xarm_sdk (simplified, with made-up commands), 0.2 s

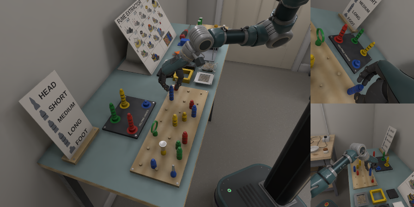R 358 -347 902, 0 -1 -100, 94 -33 0, 22, tips 15 28 124, 24 65 125, 6 65 125, -10 40 66, -21 39 59. Base. Camera 639 293 1487, -22 -69 -69, -93 36 -7
arm.set_servo_cartesian([358.1, -347.2, 901.8, 180.0, 0.3, 70.6])
arm.set_gripper_position(195)
arm.move_thumb(15.3, 28.0, 124.4)
arm.move_index(24.1, 64.9, 125.4)
arm.move_middle(6.3, 65.1, 125.2)
arm.move_ring(-9.9, 40.3, 65.9)
arm.move_little(-20.9, 39.2, 59.3)
base.move(0.0, 0.0, 0.0)

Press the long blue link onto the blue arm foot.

arm.set_servo_cartesian([358.4, -348.2, 878.4, 179.9, 0.3, 70.5])
arm.set_gripper_position(200)
arm.move_thumb(15.5, 28.0, 124.5)
arm.move_index(23.6, 65.4, 125.4)
arm.move_middle(5.7, 65.1, 125.8)
arm.move_ring(-9.9, 40.4, 66.2)
arm.move_little(-21.5, 39.5, 59.0)
base.move(0.1, 0.0, 0.0)
